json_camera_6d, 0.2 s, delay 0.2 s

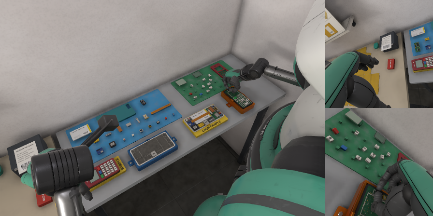R 313 -86 1098, 4 66 75, -49 -64 59, 0, tips 18 35 107, 19 54 109, 7 44 67, -10 42 59, -21 41 54. L -202 156 500, 3 66 75, 83 40 -39, 96, tips 15 12 123, 21 -106 124, 4 -106 125, -12 -107 122, -28 -104 102. Base. Camera 812, -3 -66 -75
{"right": {"position": [0.313, -0.086, 1.098], "rotation": [-0.868, 0.393, -0.303, -0.495, -0.643, 0.585], "gripper": 0.000, "thumb": [0.018, 0.035, 0.107], "index": [0.019, 0.054, 0.109], "middle": [0.007, 0.044, 0.067], "ring": [-0.010, 0.042, 0.059], "little": [-0.021, 0.041, 0.054]}, "left": {"position": [-0.202, 0.156, 0.500], "rotation": [0.555, -0.640, 0.532, 0.831, 0.400, -0.386], "gripper": 0.096, "thumb": [0.015, 0.012, 0.123], "index": [0.021, -0.106, 0.124], "middle": [0.004, -0.106, 0.125], "ring": [-0.012, -0.107, 0.122], "little": [-0.028, -0.104, 0.102]}, "base": [0.000, 0.000, 0.000]}

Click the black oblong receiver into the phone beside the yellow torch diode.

{"right": {"position": [0.314, -0.083, 1.102], "rotation": [-0.868, 0.394, -0.302, -0.495, -0.642, 0.586], "gripper": 0.000, "thumb": [0.017, 0.035, 0.106], "index": [0.019, 0.055, 0.109], "middle": [0.007, 0.044, 0.067], "ring": [-0.010, 0.042, 0.059], "little": [-0.021, 0.041, 0.054]}, "left": {"position": [-0.202, 0.156, 0.500], "rotation": [0.555, -0.640, 0.532, 0.831, 0.400, -0.387], "gripper": 0.096, "thumb": [0.015, 0.012, 0.123], "index": [0.021, -0.106, 0.124], "middle": [0.004, -0.106, 0.125], "ring": [-0.012, -0.107, 0.122], "little": [-0.028, -0.104, 0.102]}, "base": [0.000, 0.000, 0.000]}
